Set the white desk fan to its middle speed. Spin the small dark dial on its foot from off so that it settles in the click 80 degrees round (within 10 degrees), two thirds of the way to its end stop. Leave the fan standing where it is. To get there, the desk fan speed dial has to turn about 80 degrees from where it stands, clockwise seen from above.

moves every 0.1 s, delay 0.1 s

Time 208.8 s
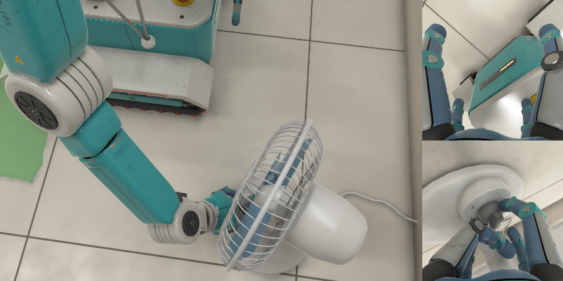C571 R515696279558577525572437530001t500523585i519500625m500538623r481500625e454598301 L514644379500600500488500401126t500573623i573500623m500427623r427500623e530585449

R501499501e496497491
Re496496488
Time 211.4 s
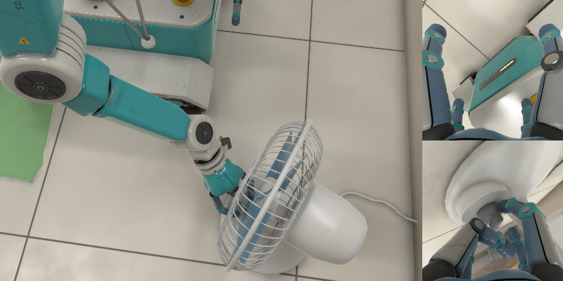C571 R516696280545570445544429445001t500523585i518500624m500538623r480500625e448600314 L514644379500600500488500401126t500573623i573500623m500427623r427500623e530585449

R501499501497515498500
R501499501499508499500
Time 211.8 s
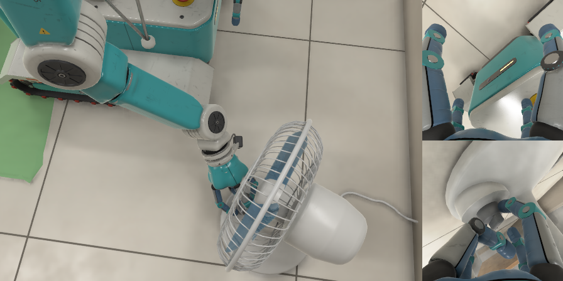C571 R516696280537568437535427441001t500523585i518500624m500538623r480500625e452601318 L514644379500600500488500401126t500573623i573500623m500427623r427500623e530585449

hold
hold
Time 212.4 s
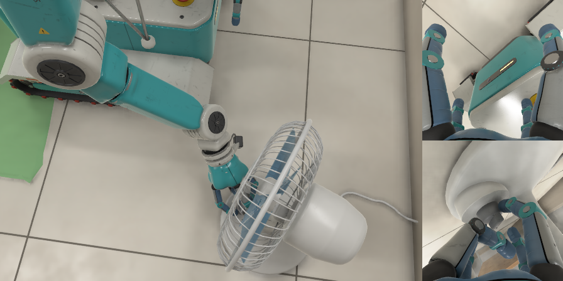C571 R516696280537569438535427441001t500523585i520500624m500538623r478500625e452601318 L514644379500600500488500401126t500573623i573500623m500427623r427500623e530585449

Ri506500499r493500499
Ri507500500r493500499
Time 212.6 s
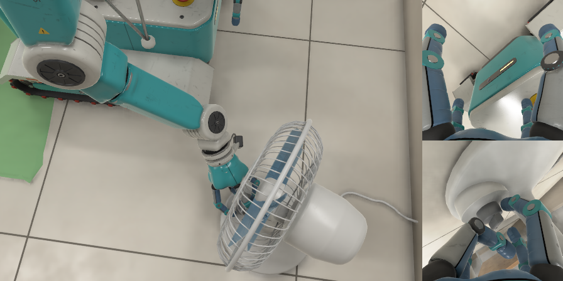C571 R516696281537569438535427441001t500523585i523500624m500538623r474500625e452601318 L514644379500600500488500401126t500573623i573500623m500427623r427500623e530585449

Ri508500500r493500499
Ri508500500r492500499
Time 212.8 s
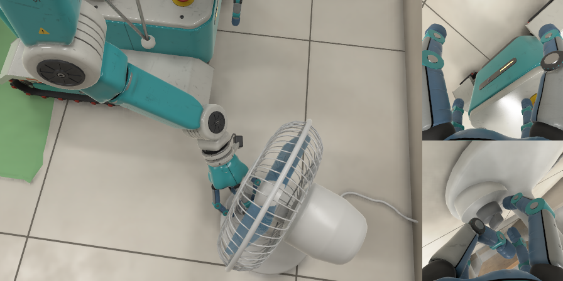C571 R516696281537569438535427441001t500523585i527500623m500538623r470500624e452601318 L514644379500600500488500401126t500573623i573500623m500427623r427500623e530585449

Ri508500500r492500499
Ri508500500r493500500
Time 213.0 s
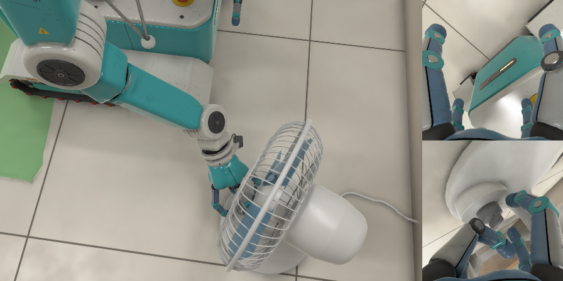C571 R516696281537569438535427441001t500523585i531500623m500538623r466500623e452601318 L514644379500600500488500401126t500573623i573500623m500427623r427500623e530585449

Ri507500500
hold
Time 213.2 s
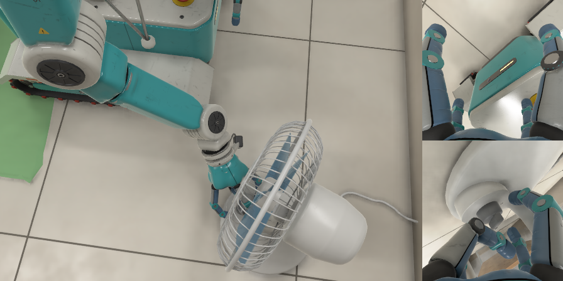C571 R516696281537569438535427441001t500523585i536500623m500538623r462500623e452601318 L514644379500600500488500401126t500573623i573500623m500427623r427500623e530585449

Rr499500500
Ri502500500
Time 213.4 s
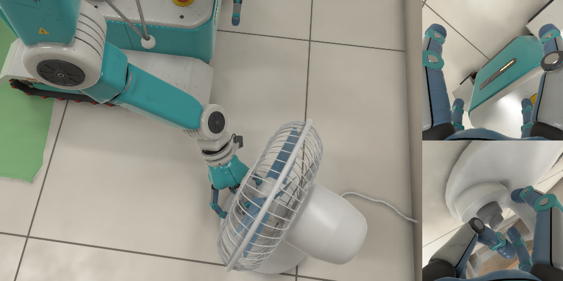C571 R516696280537569438535427441001t500523585i538500623m500538623r461500623e452601318 L514644379500600500488500401126t500573623i573500623m500427623r427500623e530585449

hold
R499498502499499500500
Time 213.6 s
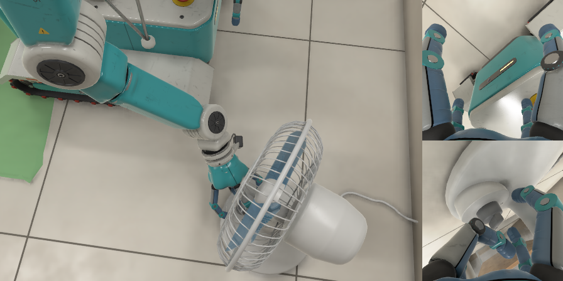C571 R516696280537569438535427441001t500523585i539500623m500538623r461500623e452601318 L514644379500600500488500401126t500573623i573500623m500427623r427500623e530585449

R495496508498496499500
R489492514498492497500
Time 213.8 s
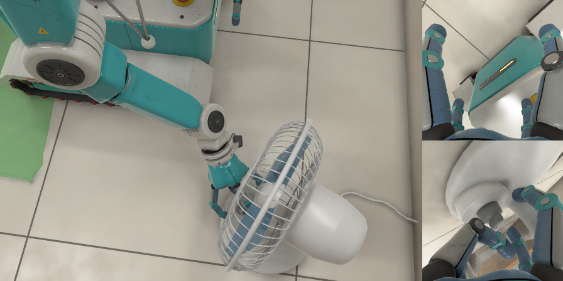C571 R515696281538568437535427442001t500523585i540500623m500538623r461500623e452601318 L514644379500600500488500401126t500573623i573500623m500427623r427500623e530585449

R483489517497488496500
R479486518496486496500
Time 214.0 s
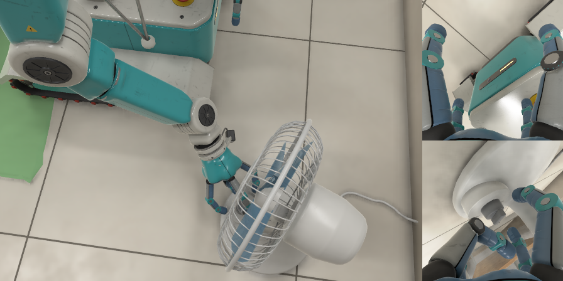C571 R513694284544566439538425446001t500523585i540500623m500538623r461500623e448601319 L514644379500600500488500401126t500573623i573500623m500427623r427500623e530585449

R474484517495484495500
R472482514494484495500
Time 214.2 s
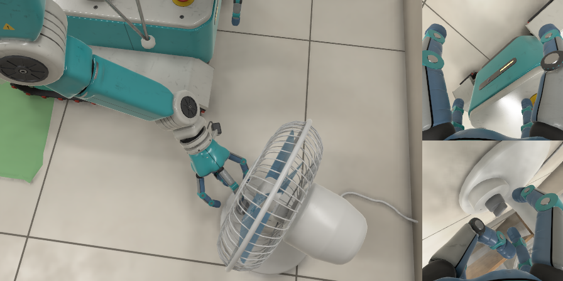C571 R508691288553563442541422453001t500523585i540500623m500538623r461500623e440599318 L514644379500600500488500401126t500573623i573500623m500427623r427500623e530585449

R472483509494485495500
R477486505496488496500
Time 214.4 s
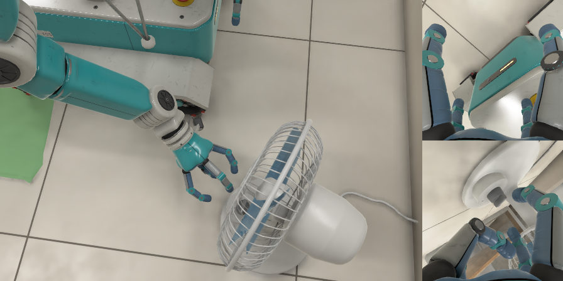C571 R502688291561558446543419461001t500523585i540500623m500538623r461500623e432596316 L514644379500600500488500401126t500573623i573500623m500427623r427500623e530585449

R488492502
R497496501499498499500
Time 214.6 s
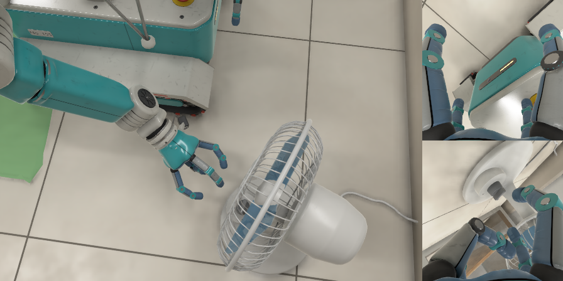C571 R498685292567556450545417467001t500523585i540500623m500538623r461500623e427593313 L514644379500600500488500401126t500573623i573500623m500427623r427500623e530585449

hold
hold
